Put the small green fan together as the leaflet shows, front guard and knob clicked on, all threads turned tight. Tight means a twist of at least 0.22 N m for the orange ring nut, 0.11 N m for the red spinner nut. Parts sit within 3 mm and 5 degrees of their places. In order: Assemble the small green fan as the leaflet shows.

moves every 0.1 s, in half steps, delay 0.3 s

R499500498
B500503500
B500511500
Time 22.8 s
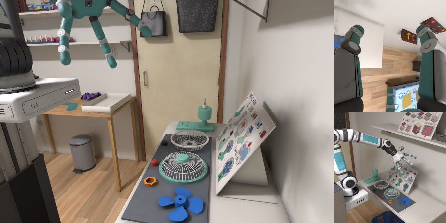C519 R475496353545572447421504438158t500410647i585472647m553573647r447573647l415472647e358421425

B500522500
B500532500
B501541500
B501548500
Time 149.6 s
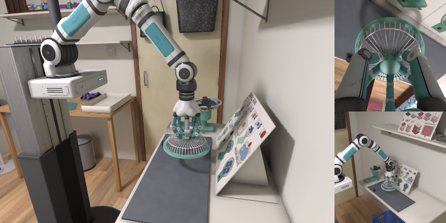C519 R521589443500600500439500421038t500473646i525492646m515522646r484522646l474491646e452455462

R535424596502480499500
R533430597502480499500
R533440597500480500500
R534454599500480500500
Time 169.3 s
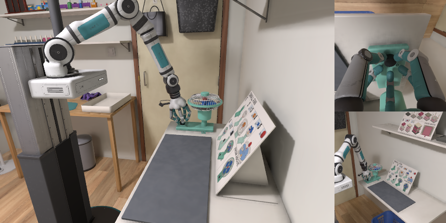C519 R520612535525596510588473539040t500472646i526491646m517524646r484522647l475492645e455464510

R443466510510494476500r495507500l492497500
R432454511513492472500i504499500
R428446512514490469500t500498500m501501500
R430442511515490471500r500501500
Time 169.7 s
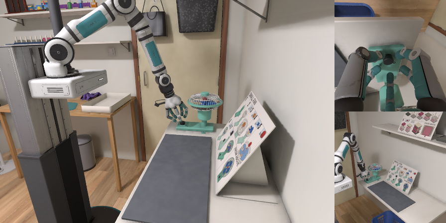C519 R514608536537592515583461539051t500466647i532490647m520527647r481526646l469490646e452458510

R436442509513492473500
R452456507511494478500
R470472504506496486500
R486488502
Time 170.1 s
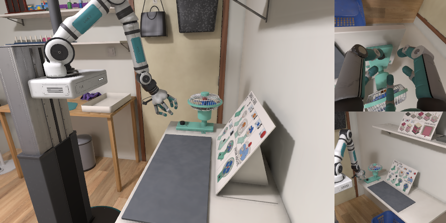C519 R500597539554580526569440540060t500462646i536488647m522531646r477531647l464488646e443448511

R496496499
hold
R499498498502500499500
R498498499
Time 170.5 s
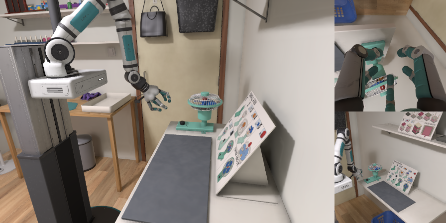C519 R493590540562572532561431538060t500462646i536489647m522531646r478531647l464488646e438445512

hold
hold
hold
hold
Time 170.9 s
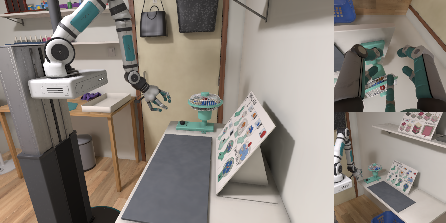C519 R493590540562572532561430538060t500462646i536489647m522531646r478531647l464488646e439445511

hold
hold
hold
hold
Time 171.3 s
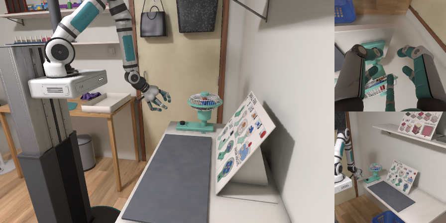C519 R493590540562572532561430538060t500462646i536489647m522531646r478531647l464488646e439445511

hold
hold
hold
hold
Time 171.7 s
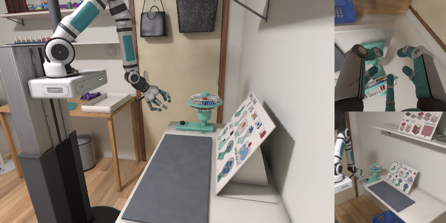C519 R493590540562572532561430538060t500462646i536489647m522531646r478531647l464488646e439445511

done
